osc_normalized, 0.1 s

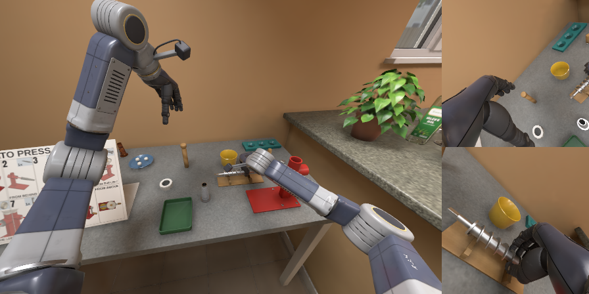R 652 -48 60, 24 -7 -97, 94 25 22, 20, tips 16 29 124, 21 65 126, 3 64 125, -12 61 121, -28 60 109. L 563 211 362, 0 0 -100, -100 0 0, 96, tips 15 12 123, 21 -106 124, 4 -106 125, -13 -107 122, -28 -104 102. Base. Camera 124 10 527, 84 9 -54, 11 -99 0

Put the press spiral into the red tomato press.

[0.001, 0.000, 0.004, 0.000, 0.000, 0.000, 0.89, 0.000, 0.000, 0.000, 0.000, 0.000, 0.000, 0.000, 0.000, 0.000, 0.000, 0.000, 0.000, 0.000, 0.000, 0.000, 0.000, 0.000, 0.000, 0.000, 0.000, 0.000, -1.00, 0.000, 0.000, 0.000, 0.000, 0.000, 0.000, 0.000, 0.000, 0.000, 0.000, 0.000, 0.000, 0.000, 0.000, 0.000, 0.000, 0.000, 0.000]
